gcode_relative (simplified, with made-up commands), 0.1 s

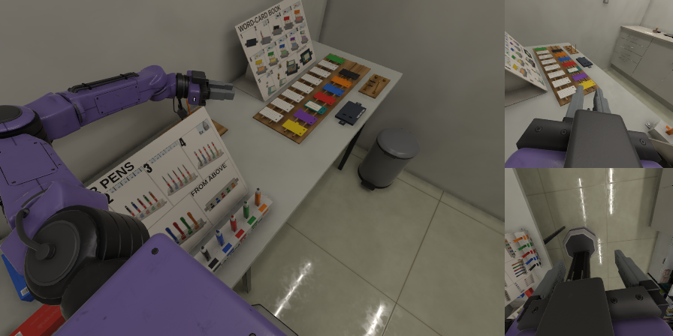R 380 -187 416, 0 0 -100, 0 -100 0, 94. L 567 463 217, 73 -62 -29, -66 -75 -6, 22. Base. Head 36 54. Camera 109 43 673, 47 35 -81, 59 -81 0

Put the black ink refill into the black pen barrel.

T2 G91 G1 X-10.8 Y25.2 Z-8.9 A0.0 B0.9 C4.8 S22.0
